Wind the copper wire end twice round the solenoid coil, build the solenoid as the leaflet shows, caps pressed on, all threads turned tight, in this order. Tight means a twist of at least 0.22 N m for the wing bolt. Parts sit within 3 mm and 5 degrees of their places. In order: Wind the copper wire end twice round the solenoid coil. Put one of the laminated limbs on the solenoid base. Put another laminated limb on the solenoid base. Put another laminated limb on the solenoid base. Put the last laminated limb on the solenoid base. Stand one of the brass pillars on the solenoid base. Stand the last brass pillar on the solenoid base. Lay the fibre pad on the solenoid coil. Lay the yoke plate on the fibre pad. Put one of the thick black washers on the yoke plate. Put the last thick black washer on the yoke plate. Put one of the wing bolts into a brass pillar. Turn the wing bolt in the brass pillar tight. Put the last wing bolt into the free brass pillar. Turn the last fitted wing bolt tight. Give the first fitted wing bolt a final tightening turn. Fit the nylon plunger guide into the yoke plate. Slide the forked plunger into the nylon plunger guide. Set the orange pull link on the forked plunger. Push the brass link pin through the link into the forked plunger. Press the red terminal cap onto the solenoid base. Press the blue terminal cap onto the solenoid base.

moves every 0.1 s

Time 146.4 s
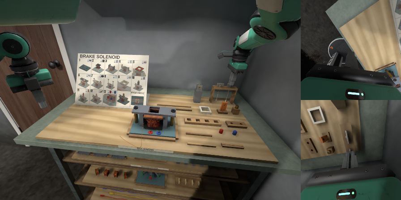C530 R614578428500600500513500599004e578495346 L399569359500600501575499566000e327527301

R499497499
R499489498
R499478498
R499464498
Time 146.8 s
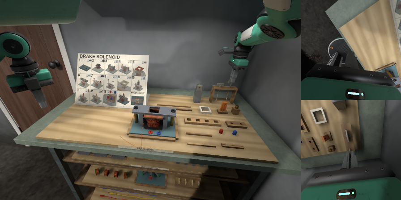C530 R614572429500600501513499599004e581494344 L399569360500600501575499566000e327527301

R498454498
R498448498
R496449497
R484459490
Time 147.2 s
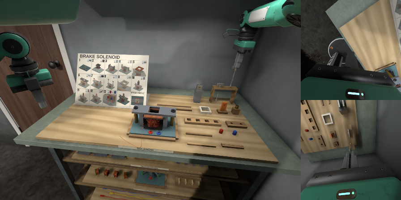C530 R613550428500600501513499599004e589488338 L399569359500600501575499566000e327527301

R471471482e519493475
R462484475
R457494472
R454499471
